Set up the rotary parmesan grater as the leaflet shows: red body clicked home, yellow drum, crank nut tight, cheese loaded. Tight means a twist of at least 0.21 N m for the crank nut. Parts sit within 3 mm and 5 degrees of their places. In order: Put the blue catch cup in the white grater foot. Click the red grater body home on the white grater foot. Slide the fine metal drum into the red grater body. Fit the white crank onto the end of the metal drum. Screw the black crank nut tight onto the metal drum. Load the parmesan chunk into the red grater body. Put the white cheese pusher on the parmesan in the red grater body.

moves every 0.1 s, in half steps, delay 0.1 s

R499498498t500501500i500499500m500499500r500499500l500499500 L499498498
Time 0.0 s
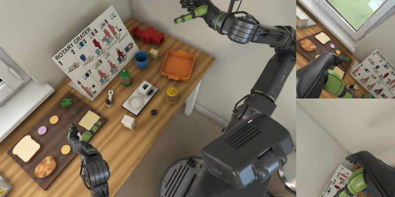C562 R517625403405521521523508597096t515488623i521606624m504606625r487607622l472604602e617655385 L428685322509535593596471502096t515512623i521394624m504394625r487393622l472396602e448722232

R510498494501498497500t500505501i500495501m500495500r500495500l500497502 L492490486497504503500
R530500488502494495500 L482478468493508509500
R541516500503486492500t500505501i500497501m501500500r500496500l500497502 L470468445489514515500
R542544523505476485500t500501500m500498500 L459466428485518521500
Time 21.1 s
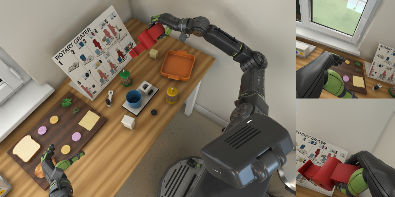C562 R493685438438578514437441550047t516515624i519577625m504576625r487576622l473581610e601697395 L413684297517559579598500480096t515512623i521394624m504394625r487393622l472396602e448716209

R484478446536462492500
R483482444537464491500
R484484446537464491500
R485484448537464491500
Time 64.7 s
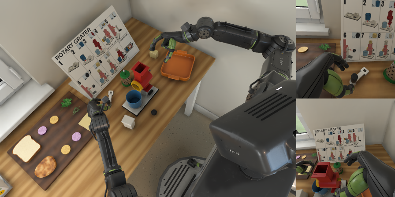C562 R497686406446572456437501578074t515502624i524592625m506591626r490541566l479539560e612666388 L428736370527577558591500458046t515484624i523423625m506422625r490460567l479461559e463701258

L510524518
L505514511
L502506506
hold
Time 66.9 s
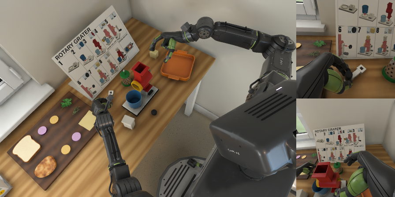C562 R497686405446572456437501577074t515502624i524592625m506591626r490541566l479539560e612666388 L430742374526577558591500458016t515471625i523439625m506440625r490460566l479461559e467701264

Lt504465484i498517493m499515492r500500497l500500497
Lt504466485r500500497
Li496517493m499516492r500500497l501499498
Lr500500497l501499498
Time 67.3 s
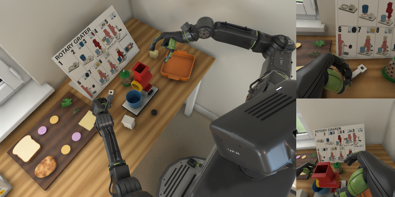C562 R497686405446572456437501577074t515502624i524592625m506591626r490541566l479539560e612666388 L430742374526577558591500458013t515468624i525440625m505441625r490460562l479460556e467701264

Li496518493r500500497l500499498
hold
R500494496502498499500t500507500i500494500m500494500 L501494497r500499497l500500498
R500482489506492500500t500513500i500488500m500488500 L504478494500504500500
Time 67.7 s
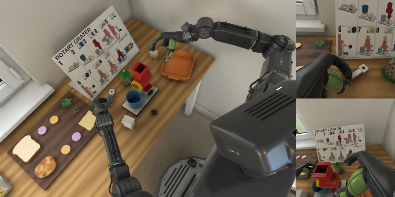C562 R497685405447572456437501577074t515502624i524591625m506591626r490541566l479539560e612666388 L430742374526577558591500458014t515469624i525440625m508440625r490460559l479459554e467701264

R498468479512482502500t500513500i500488500m500488500 L508458488501510502500i495517493l500499498
R497460467519472503500t500503500i499499500m500499499 L516432480502518504500
R495460457525464503500t500512499i499495500m500495499r500500498l500501498 L524412475504526505500t505467485r499499499e461484458
R492462451527460502500t500501500i500498500m500497500r500499500l500501500 L532398467504534509500e450474454
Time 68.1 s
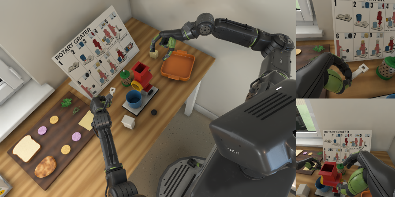C562 R497679401453576456425492566053t515514624i524582626m506581625r490541566l479539560e611665389 L433731372530577556587502450014t515469624i524440625m508440625r490459557l478458552e464700260

R492468449527458502500t500511499i500492499m500491499r500500498l500500499 L537396463503542512500
R491472447527458502500t500497500i500499500m500499500r500500501l500500501 L539394460503550512500r500498499l500500499
R493476447527460502500 L541400459503552512500
R493478447529458501500l500500501 L542408461503554512500
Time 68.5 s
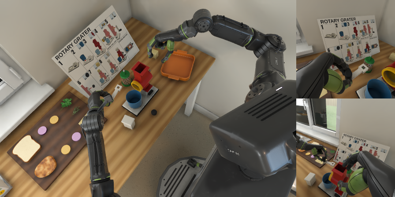C562 R495673390466585460409481537041t515520624i523576625m506575625r490540565l479539559e605667391 L440709363539579546566511425014t516469624i524440625m508440625r490457556l478458551e453694250

R494480444529458501500 L541416463501556513500
R491482443528458504500 L537424465502556514500
R491486443528458504500 L537430465502554514500
R491488443529456501500 L536438467499554513500
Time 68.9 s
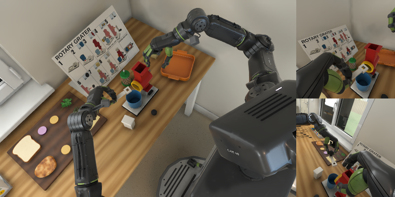C562 R494670379476592470403475502045t515516624i523577626m506577625r490540566l478539560e596669393 L449693355546584530530517406014t516469624i524440625m508440625r490457556l478458551e445684247

R493490442529456501500 L535446470499556513500
R493492442527458502500 L534454473499556513500
R491494443527458502500 L532462473499554513500
R491494443529458503500 L531474476499552513500
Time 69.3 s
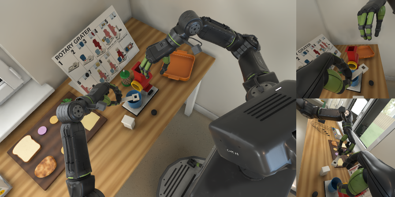C562 R492669367483597484409478465046t515516624i523577626m506577625r490540566l478539560e584670395 L457683348545589510487517402014t516469624i524440625m508440625r490457556l478458551e442676251

R491496443529458503500 L530486479498550512500t506467486m497517491
R491498443527458502500 L526498485498544510500
R491502443527458502500 L518510490497534508500
R491504443529458501500 L510508494498518505500i497519492m500514492
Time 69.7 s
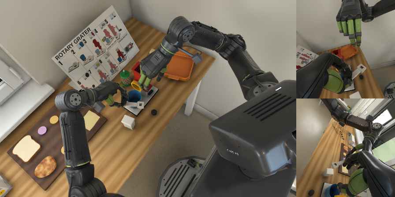C562 R490669356484599500426488434046t515516624i523577626m506577625r490540566l478539560e570670396 L462681344537593494453513413013t517468624i524439626m505442625r490457556l478458551e442671259

R490506446527458502500 L504502494501506502500
R491510447527458502500 L500498496t502468485m501513493
R490514450527460502500
R489518453527462502500
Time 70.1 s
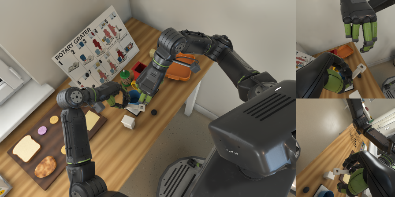C562 R487671345481597515450504413046t515516624i523577626m506577625r490540566l478539560e556668394 L463682344536593492448513415013t518468624i525439626m505442625r490457556l478458551e443671261

R489522457525462503500
R489524468520468502500
R489524479513478501500
R495514487507488501500
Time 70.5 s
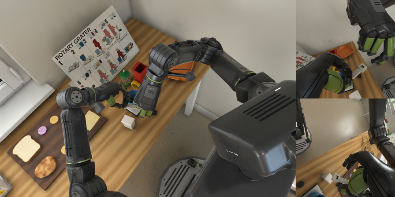C562 R484676338475593526474520405046t515516624i523577626m506577625r490540566l478539560e546667390 L463682344536593492448513415013t518468624i525438626m506441625r490457556l478458551e443671261

Lt501469486m500515492
R502498499500500500500
R502498499
hold
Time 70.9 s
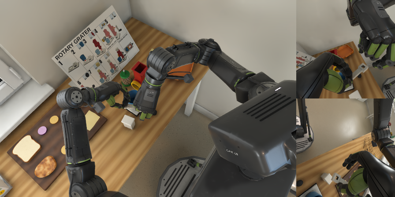C562 R484678338474592527477521405046t515516624i523577626m506577625r490540566l478539560e544668389 L463682344536593492448513415013t518468624i525439626m508441625r490457556l478458551e443671261

hold
R492518506496496500500
R484540513489494500500
R483548516491494499500
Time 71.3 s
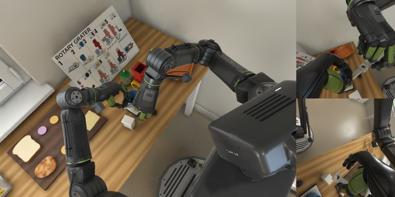C562 R482681338473593525479519404046t515516624i523577626m506577625r490540566l478539560e545669389 L463682343536593492448513415014t518468624i525439626m508440625r490457556l478458551e443671261

R486544512494496500500
R490532506
R494520502
R497508499
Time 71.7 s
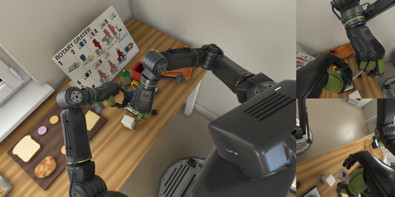C562 R479690341473594520481515403046t515516624i523577626m506577625r490540566l478539560e549675389 L463682344536593492448513415014t518468624i525439626m508440625r490457556l478458551e443671261

hold
R501498497
Lt500469486
Rt500505500i500495500m500495500
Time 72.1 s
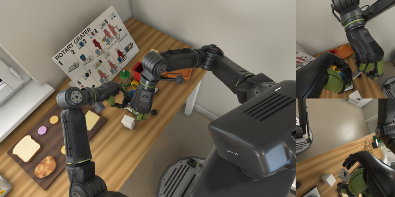C562 R479690341473594520481515403046t515516624i523577626m506577625r490540566l478539560e549676388 L463682344536593492448513415014t518468624i525439626m508440625r490457556l478458551e443671261

hold
Rt500505500i500495500m500495500
Rt500504500i500495500m500495500
Ri500494500m500495500
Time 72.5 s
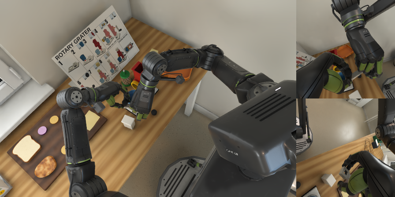C562 R479690341473594520481515403035t515521624i523572626m506572625r490540566l478539560e549676388 L463682344536593492448513415013t515468624i525439625m508440625r490457556l478458551e443671261

Rt500503500i500499500m500495500 Lt504469487m497518491
Rt500503500m500495500
Rt500503500m499500500
Rt500503501m500501500
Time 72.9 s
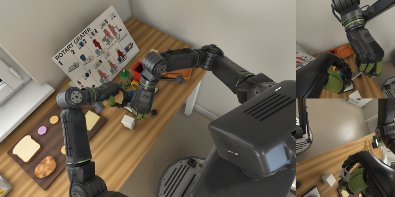C562 R479690341473594520481515403028t515525624i523570626m506567626r490540566l478539560e549676388 L463682344536593492448513415013t515468624i525439625m506440625r490457556l478458551e443671261

Rt500504501
Rt500504500
Rt499506500
Rt499506500
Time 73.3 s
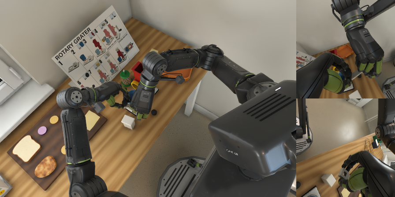C562 R479690341473594520481515403025t516529625i523571626m506568626r490540566l478539560e549676388 L463682344536593492448513415013t515468624i525439625m506441625r490457556l478458551e443671261

Rt500505498i500497499m500497499
Rt501514495i499492498m499491497r500500498l501500498 Lt505468486m499516491
Rt502523491i499487497m499486495r500500497
Rt503527489i499486496m499485494l501500497
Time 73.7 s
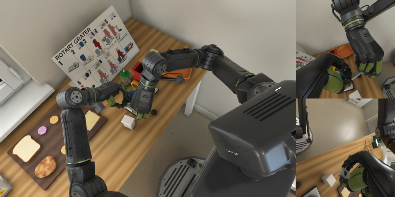C562 R479690341473594520481515403021t515532624i523569625m506567625r490540565l479539559e549676388 L463682344536593492448513415013t514468624i525439625m504441625r490457556l478458551e443671261

Rr500500497
Rr500500497l500500498 Lt506469486i496519492m502514493
Rr500500497l500500498
Rr500500497l500500498
Lt503476491i496515495m500511495
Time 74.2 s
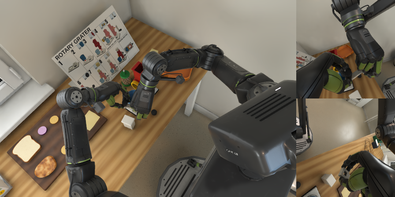C562 R479690341473594520481515403020t515532624i524568625m506567625r490540561l479539555e549676388 L463682344536593492448513415013t516468624i525439625m505441625r490457556l478458551e443671261

Rr500501497l500501498 Lt501491497i498505498m500504498
Lt500501500i500499500m499499500
Lt500503500i500497500m499497500
Rr499501499l500501498 Lt500505500i500495500m499495500
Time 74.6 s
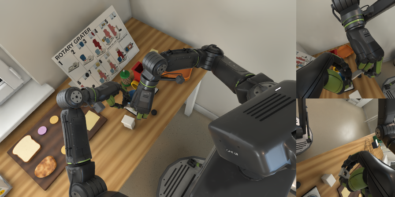C562 R479690341473594520481515403020t516532624i524568625m506567625r490541558l479540553e549676388 L463682344536593492448513415016t515470624i525437626m505441625r490457556l478458551e443671261

Lt500516500i500484499m500481500r500502504l500501504
Lt500514500i499486499m501484500r500501503l500501503
Rr500501499l500501499 Lt500509500i499491500m502489500r500502507l501502505
Lt500502500r500501504l501501502
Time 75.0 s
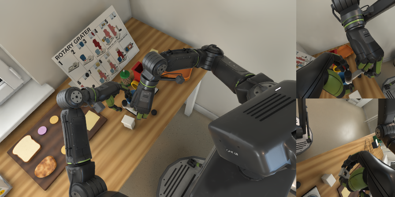C562 R479690341473594520481515403020t515532624i524568625m506567625r490542557l478541551e549676388 L463682344536593492448513415045t515484624i524423625m505424625r490458559l478459554e443671261

Lr500500504
Lr500500502l500500502
Lr500500502
Lr500500502
Lr500500502l500500502
Lr500501501
L499494498t500506500i500494500m500493500r500501501
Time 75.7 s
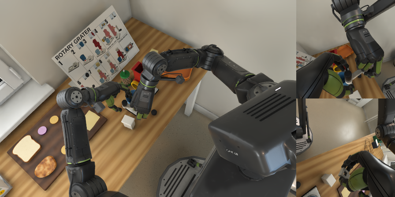C562 R479690341473594520481515403020t515532624i524568625m506567625r490542556l478542551e549676388 L463682344536593492448513415047t515484624i524422626m506423625r490459566l478461558e443671261

L491470499t500517500i500483500m500483500l501500501
L484448503499498498500
R502498499 L481448501502486488500
L484464498501474478500
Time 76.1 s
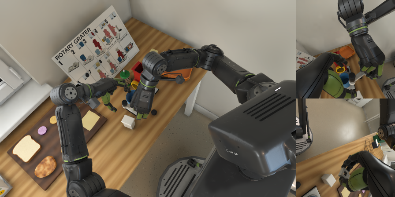C562 R479690341473594520481515403020t515532624i524568625m506567625r490542556l478542551e549676388 L460675344537592493450513414077t515499624i524407626m506407625r490460566l479461559e442667262

L490490496503466471500t500501500
L495512493503460466500
L498526494504458464500e506560443
L498530496504460464500
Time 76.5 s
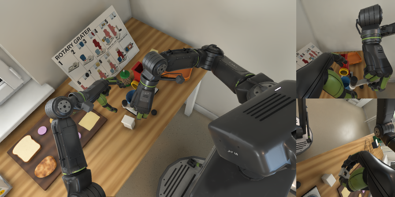C562 R479690341473594520481515403020t515532624i524568625m506567625r490542556l478542551e549676388 L459674344558581507479523405081t515501624i524405626m506406625r490460566l479461559e442673255

L499534498505460465500
L502538499503458466500
L503542501502458464500
L503542503504460464500
